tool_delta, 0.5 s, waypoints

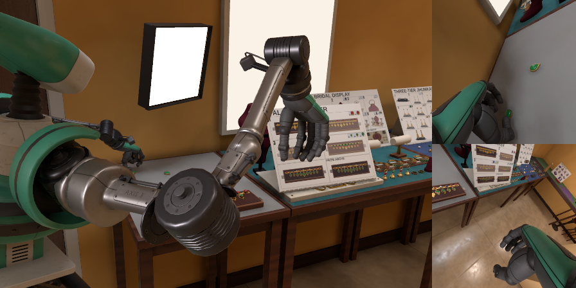R 162 262 747, -13 98 -13, 70 19 69, 36, tips 15 21 124, 21 72 125, 4 72 125, -12 73 122, -27 75 109. L -321 582 1439, 3 100 5, -52 6 -85, 16, tips 17 -25 107, 17 -69 107, 6 -44 74, -10 -40 66, -21 -39 60. Base. Camera 600, 1 31 95, 100 -2 0

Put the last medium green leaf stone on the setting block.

R500500500500500500499t500500500i500501500l500500500 L500501499499506575501t500501500i500500500m500501499r500500500l500499500 B500500500
